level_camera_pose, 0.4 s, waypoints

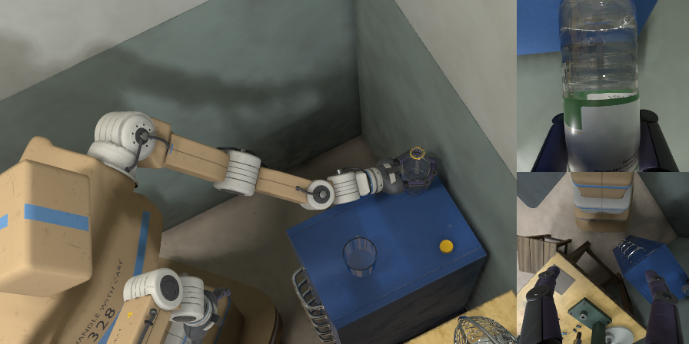R -318 1472 297, 0 100 0, 34 0 94, 126, tips 0 -74 146, 0 74 147. L 158 1724 718, 91 27 30, -31 0 95, 0, tips 0 9 143, 0 -2 137. Camera 1810, -14 91 39, 99 15 0
R420868324500600500534500594126t500500500i500500500 L539931430591527530469500595000t500500500i500500500

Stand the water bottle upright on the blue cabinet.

L540929429591527530469500595000t500480490i500525479
